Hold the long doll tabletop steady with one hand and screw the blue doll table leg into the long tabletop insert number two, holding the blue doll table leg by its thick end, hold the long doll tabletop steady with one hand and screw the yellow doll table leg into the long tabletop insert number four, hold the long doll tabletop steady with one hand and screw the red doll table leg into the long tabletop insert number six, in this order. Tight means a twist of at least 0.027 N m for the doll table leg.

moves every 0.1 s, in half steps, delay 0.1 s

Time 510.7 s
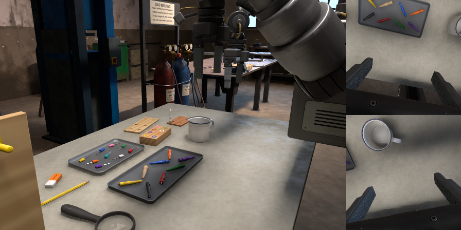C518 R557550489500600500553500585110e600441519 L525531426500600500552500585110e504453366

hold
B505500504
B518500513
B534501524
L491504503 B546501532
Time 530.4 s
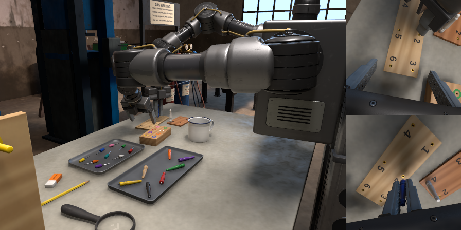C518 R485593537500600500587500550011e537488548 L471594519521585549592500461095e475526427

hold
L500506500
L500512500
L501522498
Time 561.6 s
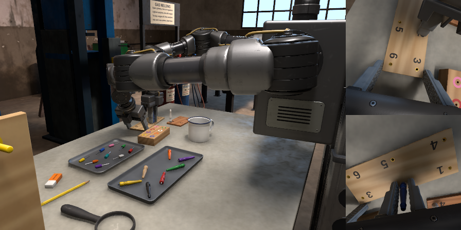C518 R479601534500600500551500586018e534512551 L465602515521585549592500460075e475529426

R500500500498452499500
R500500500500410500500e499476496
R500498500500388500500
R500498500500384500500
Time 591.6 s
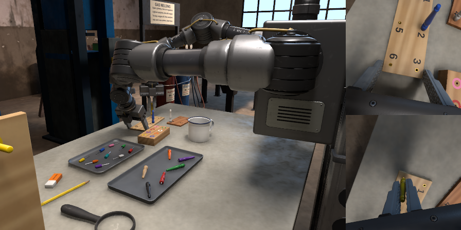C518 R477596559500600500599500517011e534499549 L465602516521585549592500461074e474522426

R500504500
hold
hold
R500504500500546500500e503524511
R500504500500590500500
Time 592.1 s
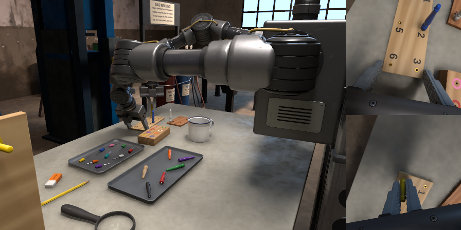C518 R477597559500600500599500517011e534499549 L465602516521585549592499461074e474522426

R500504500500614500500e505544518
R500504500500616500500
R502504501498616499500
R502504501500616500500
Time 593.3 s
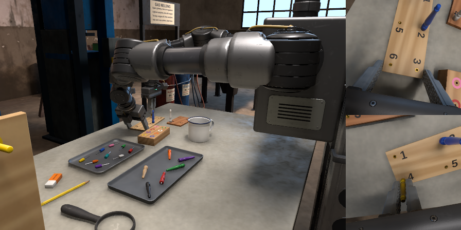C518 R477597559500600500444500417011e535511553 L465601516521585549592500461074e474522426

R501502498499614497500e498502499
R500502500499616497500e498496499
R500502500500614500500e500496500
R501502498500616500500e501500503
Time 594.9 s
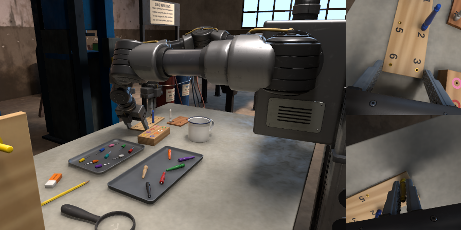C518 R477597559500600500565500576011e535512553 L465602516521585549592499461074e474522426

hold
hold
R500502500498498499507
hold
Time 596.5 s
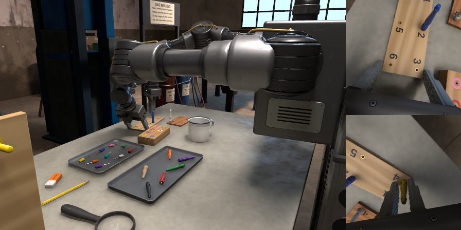C518 R477598559500600500451500587018e535507551 L465602516521585549592499461074e474522426

R498502499500384500500e501506503
R500502500500386500500
R499502502500384500500e500500500
R500500500500384500500e501502503
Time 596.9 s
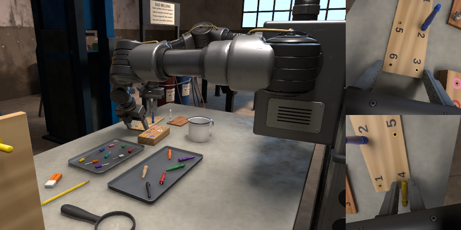C518 R477599559500600500403500524018e535507552 L465602516521585549592499461074e474522425

R500502500498384499500e498506499
R500502500500386500500e501504503
R500504500500386500500
R500504500500382500500e500500500
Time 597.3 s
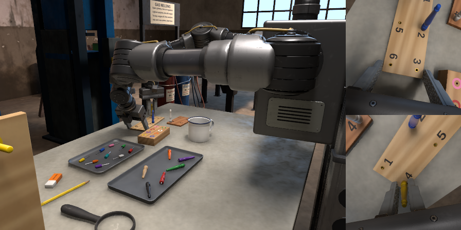C518 R477599559500600500416500445018e535508552 L465602516521585549592499462074e474522425

R498500499500384500500e501502503
R500502500500384500500e501504503
R500502500500384500500e501504503
R500502500500386500500
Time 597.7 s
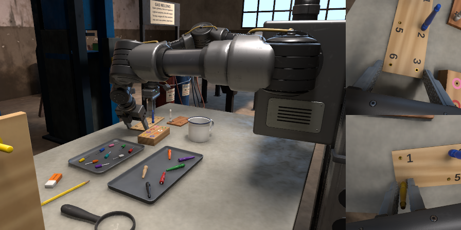C518 R477600559500600500494500400018e535508552 L465602516521585549592499462074e474522425

R500502500498384499500e501500503
R500502500498382499500e498506499
R500504500500384500500e501506503
R500504500500384500500
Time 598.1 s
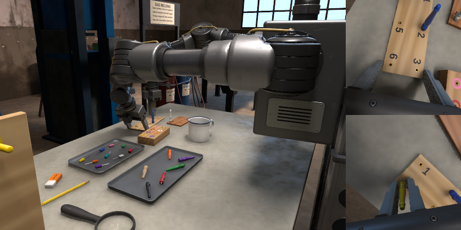C518 R477600559500600500569499428018e535508552 L465602516521585549592499462074e474522425

R500502500500384500500
R498500499500386500500
R500500500500392500500
R500502500500430500500
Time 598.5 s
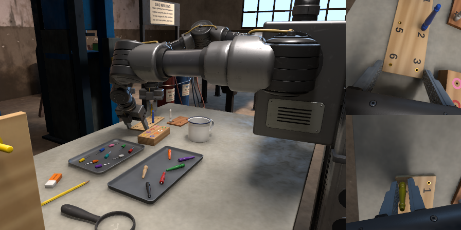C518 R477601559500600500600500501018e534504550 L465602516521585549592499462074e474523425

R500500500
R500500500498496499500
R502500501500500500492
R500500500
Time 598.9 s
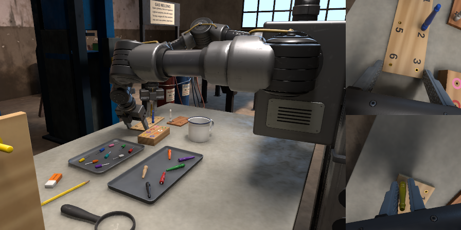C518 R477600559500600500597500522018e534504550 L465602516521585549592499462074e474522425

R500500500
hold
hold
R500500500500500500497
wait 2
R500500500500546500500
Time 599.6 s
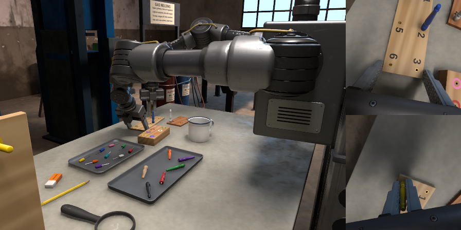C518 R477601559500600500597500522011e534504550 L465602516521585549592499461074e474522425

R500500500500592500500
R500500500500616500500
R500500500500616500500
R500500500500614500500
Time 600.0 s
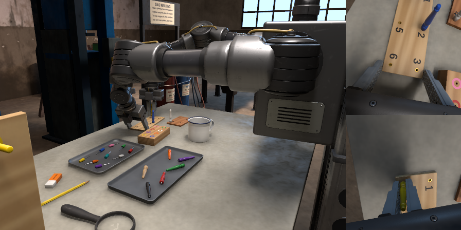C518 R477601559500600500592500462011e535507551 L465602516521585549592499461074e474522425

R500500500500616500500
R500500500500616500500
R502500501500616500500
R502500501500616500500e501510503
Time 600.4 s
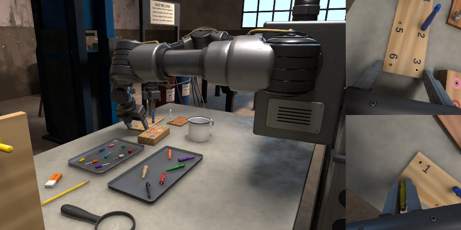C518 R477601559500600500535500406011e535512552 L465602516521585549592499461074e474522426

R500500500500616500500
R500500500500616500500e500500500
R501500498500616500500
R501500498500616500500e501500503
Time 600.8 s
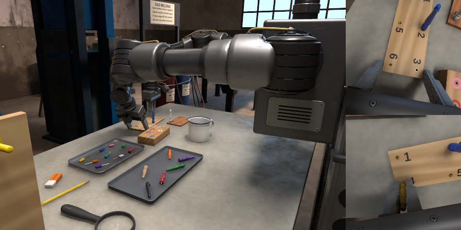C518 R477601559500600500455500411011e535514553 L465602516521585549592500461074e474522426

R500500500500614500500e500496500
R500500500500614500500e500494500
R500500500500616500500e500500500
R501500498500616500500e501500498
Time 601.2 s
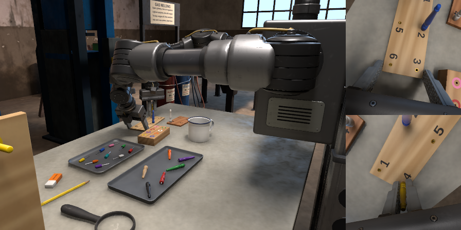C518 R477601559500600500404500472011e535514553 L465602516521585549592499461074e474522426

R500500500500616500500e499496497
R501500498500618500500
R501500498500616500500e501500498
R501502498498614499500
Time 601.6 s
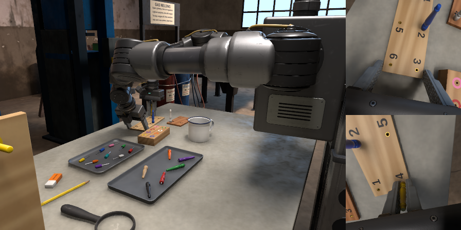C518 R477601559500600500414500552011e535514553 L465602516521585549592499461074e474522426

R500500500498616499500e500498500
R500500500500616500500e501492498
R500500500501616498500
R500500500500616500500e501502498
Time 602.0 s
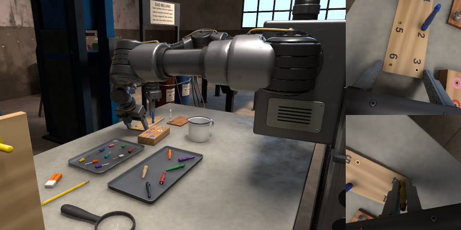C518 R477601559500600500489500599011e535514552 L465602516521585549592499461074e474522426

R500500500500618500500e500496500
R500500500500616500500
R500500500500610500507
R500500500500570500500
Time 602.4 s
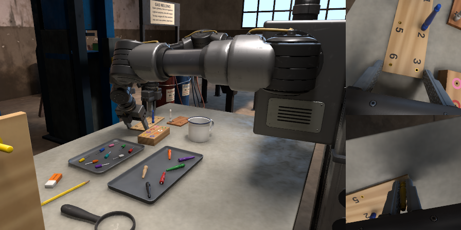C518 R477601559500600500557500582011e535514552 L465602516521585549592499461074e474522426

hold
hold
R500500500500492500500
R500500500500454500500
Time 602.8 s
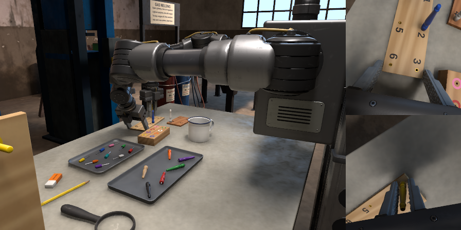C518 R477601559500600500573500568018e535516553 L465602516521585549592499462074e474522426

R500500500500412500500e500478500
R500500500500390500500
R500498500500384500500
R501500498498384499500
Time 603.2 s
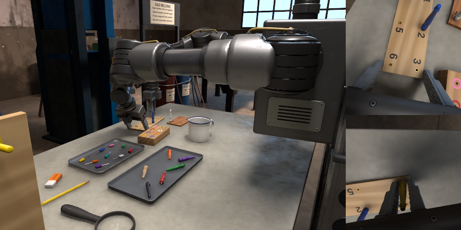C518 R477601559500600500510500599018e535512552 L465602516521585549592499462074e474522426

R500500500498386499500
R500500500500384500500
R500500500500384500500e500494500
R500498500500384500500
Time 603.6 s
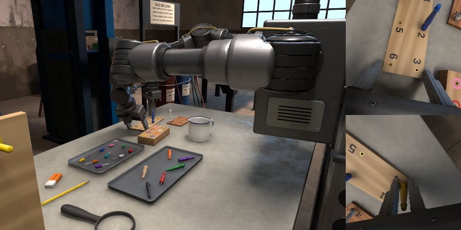C518 R477601559500600500434500575018e535509551 L465602516521585549592499462074e474522426

R499500502500386500500e501504503
R498498499499384502500e503502503
R500502500500386500500e501504503
R500500500500382500500
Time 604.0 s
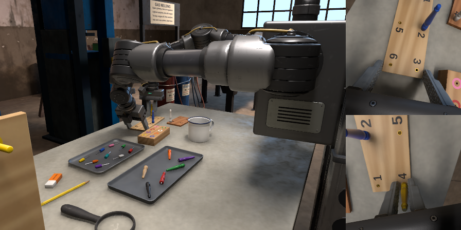C518 R477601559500600500400500504018e535509552 L465602516521585549592499462074e474523425

R500500500500382500500e500498500
R500500500500386500500e501504503
R500500500500384500500e501504503
R500500500500386500500e501500503
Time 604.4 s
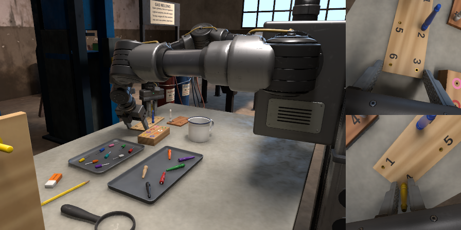C518 R477601559500600500429500429018e535509552 L465602516521585549592499462074e474522425

R500500500500384500500e501500503
R500500500500386500500e500498500
R500500500500384500500e500502500
R500500500500384500500e500502500
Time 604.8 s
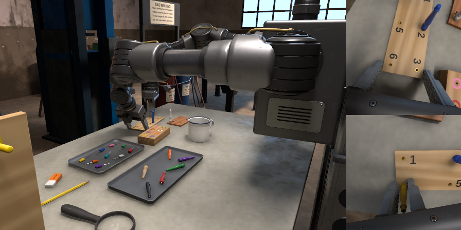C518 R477601559500600500504500400018e535509552 L465602516521585549592499462074e474522425

R499500502498384499500e500498500
R500498500498384499500e500496500
R500498500500384500500e500500500
R500500500500384500500
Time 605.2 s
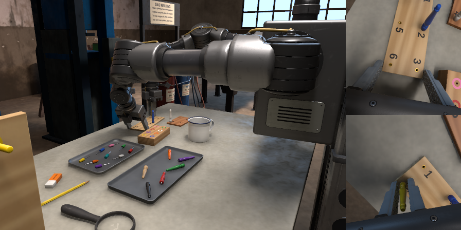C518 R477600559500600500569500428018e535508551 L465602516521585549592499462074e474522425

R500502500500386500500
R500500500500384500500
R501500498500392500500
R500500500500432500500
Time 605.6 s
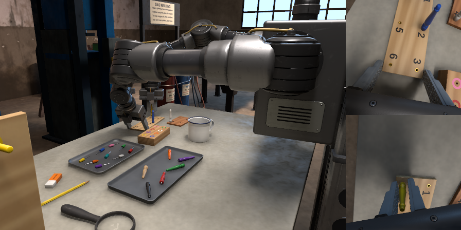C518 R477601559500600500600500510018e534504550 L465602516521585549592499462074e474522426

hold
R500500500498496499500
R500500500498500499492
R500500500500500500500
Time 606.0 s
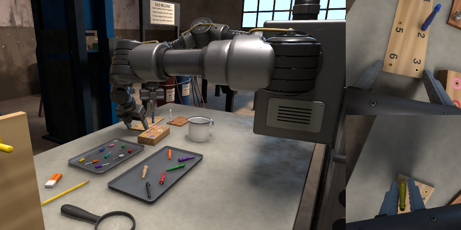C518 R477601559500600500597500522018e534504550 L465602516521585549592499462074e474522425

hold
hold
R500500500500500500497
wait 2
R500500500500546500500
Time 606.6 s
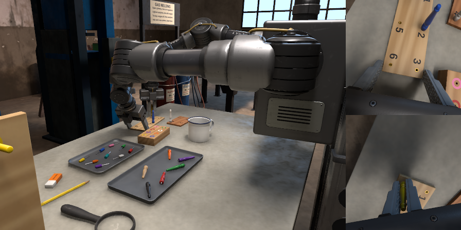C518 R477601559500600500597500522011e534504550 L465602516521585549592499461074e474522426

R500500500500592500500
R500500500500614500500
R500500500500616500500
R500500500500616500500
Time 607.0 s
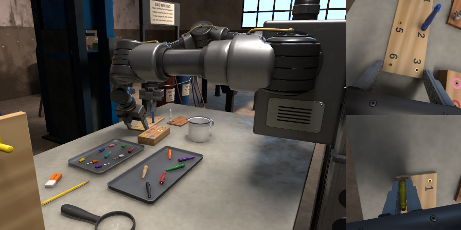C518 R477601559500600500593500463011e534507551 L465602516521585549592499461074e474522426

R500500500500616500500
R500500500500616500500
R500500500500614500500
R502500501500616500500e499514502
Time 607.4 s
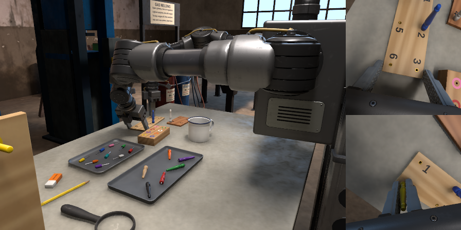C518 R477601559500600500526500403011e535513553 L465602516521585549592499461074e474522426

R500500500500616500500e500500500
R500500500500614500500
R503502499501614498500e499506497
R500500500500616500500e499498497
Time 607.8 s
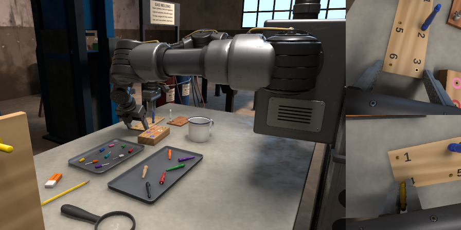C518 R477601559500600500455500411011e535514553 L465602516521585549592500461075e474522426

R500500500500616500500e501496498
R500500500500616500500e500496500
R503502499501616498500
R498498499500616500500e499502502
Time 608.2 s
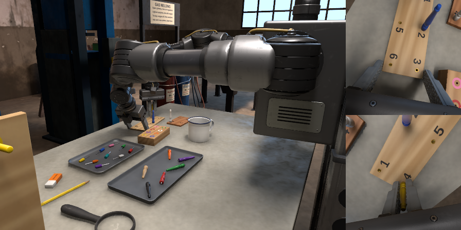C518 R477601559500600500404500471011e535514553 L465602516521585549592500461075e474523426

R500500500500616500500e500498500
R500498500500614500500e499494502
R501500498500614500500e500500500
R500500500500616500500e500500500
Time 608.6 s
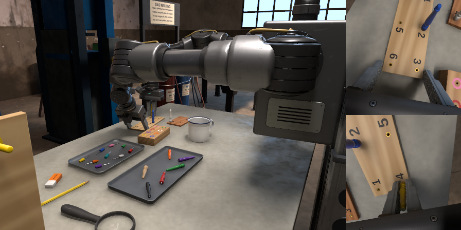C518 R477601559500600500414500551011e535514553 L465602516521585549592500461074e474522425

R500500500498616499500e499498497
R500500500500616500500
R500500500500616500500e501498498
R501500498500616500500
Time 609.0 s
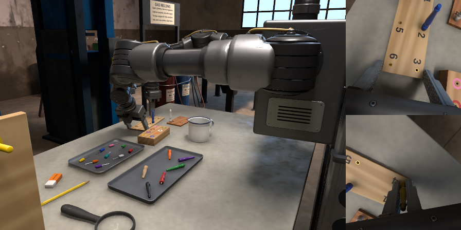C518 R477601559500600500489500599011e535514553 L465602516521585549592500462074e474522426

R500498500500616500500e500496500
R500500500500616500500
R500498500500608500507e500506500
R500500500500570500500
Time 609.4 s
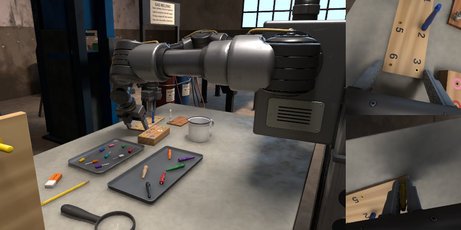C518 R477601559500600500565500576011e535515553 L465602516521585549592500462074e474522425

R500500500500528500500
hold
R501500498500492500500
R500500500500454500500
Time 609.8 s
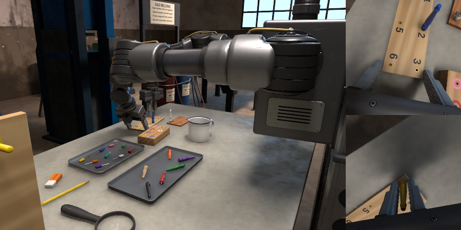C518 R477601559500600500574500568018e535515552 L465602516521585549592500462074e474522425

R500500500500414500500
R500500500500390500500
R500498500498388499500e500474500
R500498500498388499500
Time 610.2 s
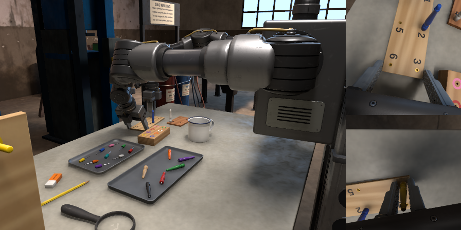C518 R477601559500600500522500598018e535513552 L465602516521585549592500462074e474522425

R500498500500388500500
R500500500500388500500e500490500
R500500500500388500500
R500500500500388500500e501500503
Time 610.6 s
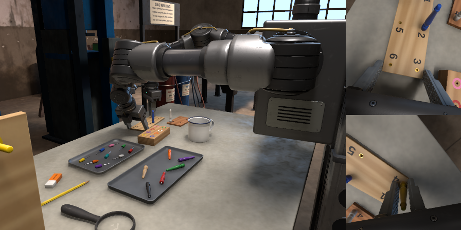C518 R477601559500600500446500584018e534509551 L465602516521585549592500462074e474522425

R500498500499386502500e505504506
R502500501500386500500e503508505
R500500500500388500500
R500500500500388500500e499496497
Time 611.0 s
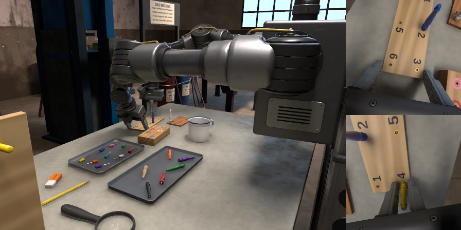C518 R477601559500600500402500520018e535509552 L465602516521585549592500462074e474522425

R500500500500386500500e500500500
R500500500500388500500e501502503
R500500500500388500500
R500500500500388500500e500500500
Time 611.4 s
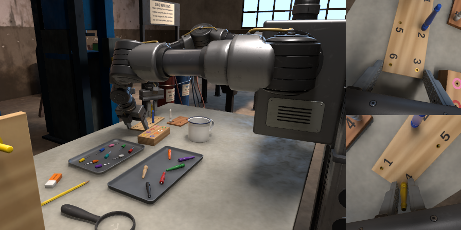C518 R477601559500600500424500436018e535508551 L465602516521585549592500462074e474522425

R500498500500386500500e501504503
R500500500500388500500e501504503
R500500500500388500500e501500503
R500500500500386500500
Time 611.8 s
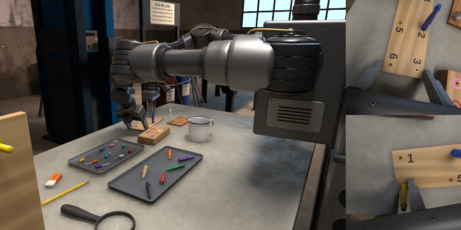C518 R477601559500600500483500401018e535509552 L465602516521585549592500462074e474522425

R500500500498386499500e500498500
R500498500498386499500e500502500
R501500498498386499500e501504503
R500500500500388500500e501502503
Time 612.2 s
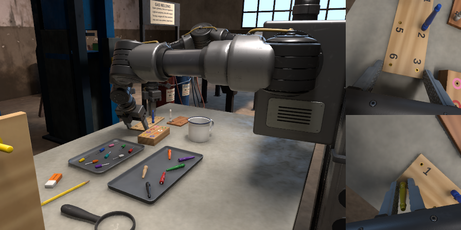C518 R477601559500600500559500420018e535509551 L465602516521585549592500462074e474522425

R500500500500388500500
R500500500500386500500
R500498500500394500500e499482496
R500498500500432500500
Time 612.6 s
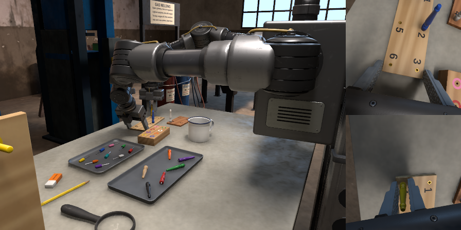C518 R477601559500600500599500487018e534507551 L465602516521585549592500462074e474522425

R500500500500474500500
hold
R500500500500500500492
hold
hold
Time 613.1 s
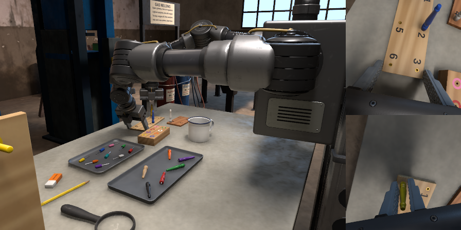C518 R477600559500600500600500507018e534506551 L465602516521585549592500462074e474522425

hold
R500500500500500500497
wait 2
R500500500500546500500
R500500500500590500500
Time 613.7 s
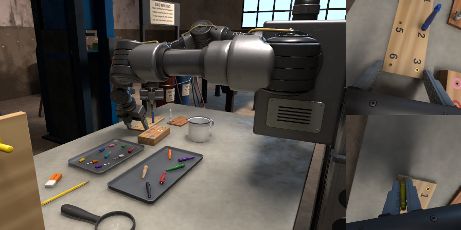C518 R477600559500600500600500507011e534506551 L465602516521585549592500461074e474522425

R500500500500612500500
R500500500500612500500
R500500500500610500500
R500500500500612500500
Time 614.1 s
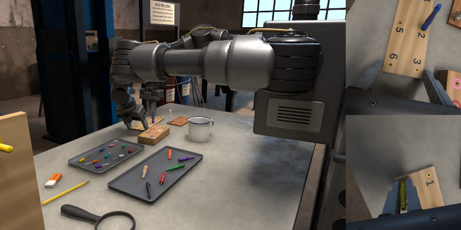C518 R477600559500600500581500441011e535510552 L465602516521585549592500461074e474522425

R500500500500612500500
R500500500500612500500e501510504
R503500499500614500500e503502503
R500500500500612500500e501494503
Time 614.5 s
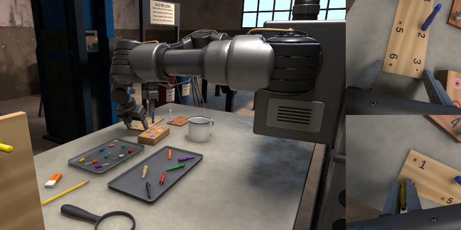C518 R477601559500600500504500400011e535514553 L465602516521585549592500461074e474522426

R500500500500612500500e501496498
R500500500501612498500e496498499
R501500498501612498500e497502497
R501500498500614500500e502504501
